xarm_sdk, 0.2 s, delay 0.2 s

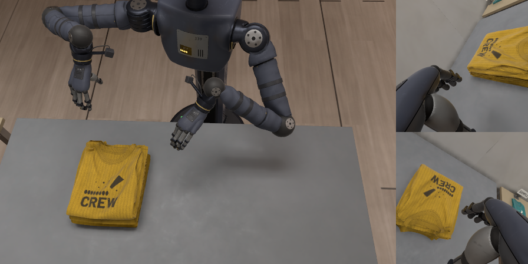R 423 -277 1186, -13 0 -99, 99 0 -13, 96, tips 15 -7 124, 21 103 125, 4 104 126, -13 101 122, -27 99 105. L 432 67 1076, 17 -9 -98, -87 45 -19, 96, tips 15 10 124, 21 -104 125, 4 -105 126, -13 -103 121, -28 -101 104. Base. Camera 962 337 2179, -44 -18 -88, -31 95 -4
right.set_servo_cartesian([422.6, -277.0, 1185.9, -172.8, 0.0, 90.2])
right.set_gripper_position(848)
right.move_thumb(15.4, -7.4, 124.4)
right.move_index(21.2, 103.0, 125.1)
right.move_middle(3.7, 103.9, 125.6)
right.move_ring(-12.9, 101.2, 121.9)
right.move_little(-27.3, 98.8, 105.2)
left.set_servo_cartesian([432.3, 67.2, 1076.3, -168.8, 0.2, -117.5])
left.set_gripper_position(850)
left.move_thumb(14.8, 10.5, 123.5)
left.move_index(20.8, -104.2, 124.6)
left.move_middle(4.0, -104.7, 125.7)
left.move_ring(-12.9, -103.1, 121.4)
left.move_little(-27.8, -101.4, 103.9)
base.move(0.0, 0.0, 0.0)

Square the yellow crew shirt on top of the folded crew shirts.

right.set_servo_cartesian([421.8, -286.2, 1189.3, -173.6, 0.2, 90.1])
right.set_gripper_position(850)
right.move_thumb(15.2, -12.2, 122.7)
right.move_index(21.2, 106.0, 124.2)
right.move_middle(3.8, 106.8, 125.2)
right.move_ring(-12.9, 107.2, 121.9)
right.move_little(-28.3, 104.8, 102.2)
left.set_servo_cartesian([435.4, 80.0, 1079.8, -169.4, 0.1, -114.7])
left.move_thumb(14.8, 12.3, 123.5)
left.move_index(20.8, -106.2, 124.2)
left.move_middle(4.1, -106.2, 125.6)
left.move_ring(-12.9, -106.9, 121.7)
left.move_little(-27.8, -104.4, 101.9)
